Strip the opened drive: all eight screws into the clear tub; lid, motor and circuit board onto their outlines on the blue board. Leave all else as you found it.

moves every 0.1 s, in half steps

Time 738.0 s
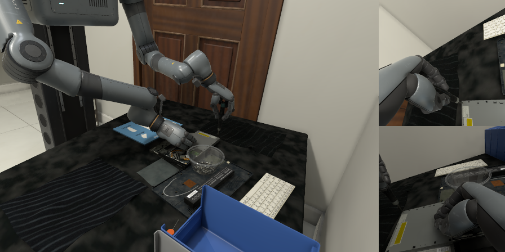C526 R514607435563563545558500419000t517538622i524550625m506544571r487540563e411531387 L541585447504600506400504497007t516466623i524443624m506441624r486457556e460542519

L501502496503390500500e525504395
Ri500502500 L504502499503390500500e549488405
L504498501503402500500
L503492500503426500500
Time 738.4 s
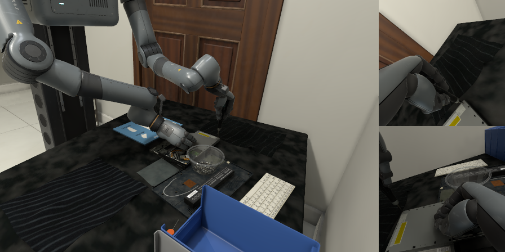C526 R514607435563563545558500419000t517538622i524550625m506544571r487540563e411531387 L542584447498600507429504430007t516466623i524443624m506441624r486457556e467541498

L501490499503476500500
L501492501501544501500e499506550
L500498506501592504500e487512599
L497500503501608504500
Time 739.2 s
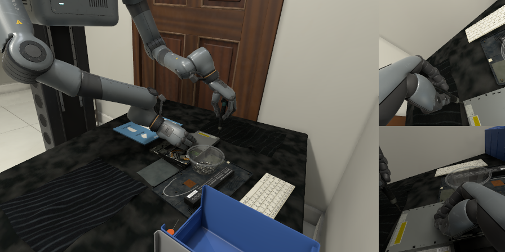C526 R514607435563563545558500419000t518538622i524550625m506544571r487540563e411531387 L542583448505600507410501543007t516466623i524443624m506441624r486457556e468537528

L499498504496608504500
L501498504494604503500e577408579
L504498504494600503500
L504498501496592504500
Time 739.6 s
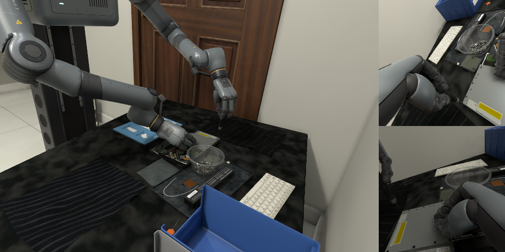C526 R514607435563563545558500419000t517538622i524550625m506544571r487540563e411531387 L541584449506600502464501593007t516466623i524443624m506441624r486457556e484519545

L501496496496586504500
L500496494497586503500e562448474
L500496497497586503500
L499498499496590504500
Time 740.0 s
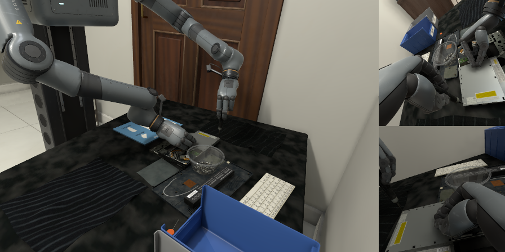C526 R514607435563563545558500419000t518538622i524550625m506544571r487540563e411531387 L541584448504600498519501598007t516466623i524443624m506441624r486457556e497507541

Ri500503500 L501498501494598506500
L504500504494608506500
L504498504494612503500
L501498501496612501500e537488385
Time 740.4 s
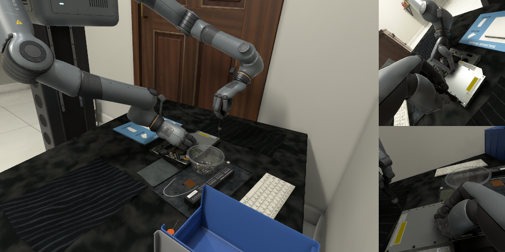C526 R514607435563563545558500419000t518538622i524550625m506544571r487540563e411531387 L542585450498600493588505548007t516466623i524443624m506441624r486457556e505509522

L503498500497614500500
L503500500497604500500
L500502500499576499500e511486432
L500504500500546497500
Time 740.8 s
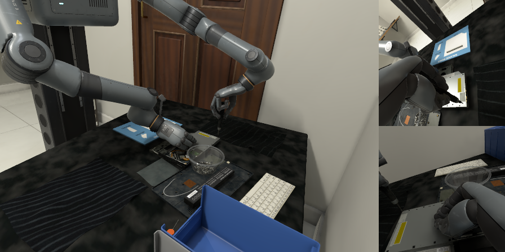C526 R514607435563563545558500419000t518538622i524550625m506544571r487540563e411531387 L542585450495600494599504484007t516466623i524443624m506441624r486457556e510506502

R500504503 L501504501
L501506501500506500500
R500504500
hold
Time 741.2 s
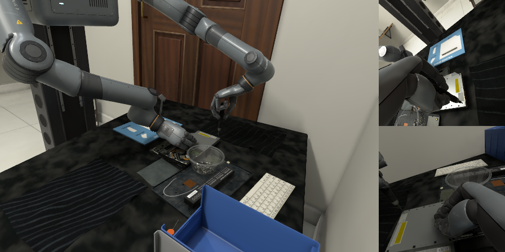C526 R515607435563563545558500419000t517538622i524550625m506544571r487540563e411531387 L542586450495600494598504478007t516466623i524443624m506441624r486457556e510505500

hold
R499504499 L500500497
hold
L499500499
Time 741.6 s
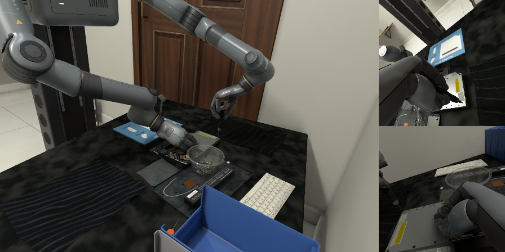C526 R515607435563563545558500419000t517538622i524550625m506544571r487540563e411531387 L542586450495600494598504479007t516466623i524443624m506441624r486457556e510505499

hold
hold
hold
L500502500500480500500
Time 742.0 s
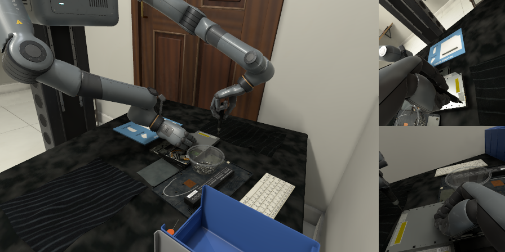C526 R514607435563563545558500419000t517538622i524550625m506544571r487540563e411531387 L542586450495600494598504480007t516466623i524443624m506441624r486457556e510505500

L499502501501458501500
L497502503500428500500
L496502501500404500500
L496502501500392500500
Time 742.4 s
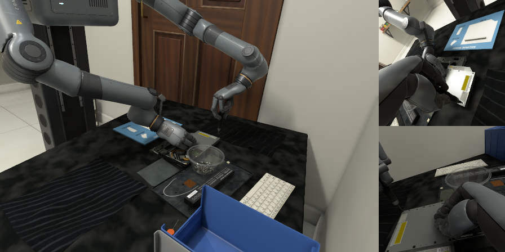C526 R514607435563563545558500419000t517538622i524550625m506544571r487540563e411531387 L541586450499600493592504538007t516466623i524443624m506441624r486457556e508507514

L494502500500388500500e467500619
Ri500502500 L493500496500388500500
L494502494500390500500
L496502493499400499500
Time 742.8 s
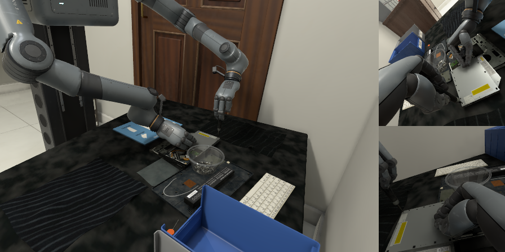C526 R514607435563563545558500419000t517538622i524550625m506544571r487540563e411531387 L540586449505600495534503594007t516466623i524443624m506441624r486457556e500506537

L494502492499412499500e457506558
L499502496499422499500t506465483i499518492m500520488e451528541
L503500500499424499500
L504502501499422499500e429570512
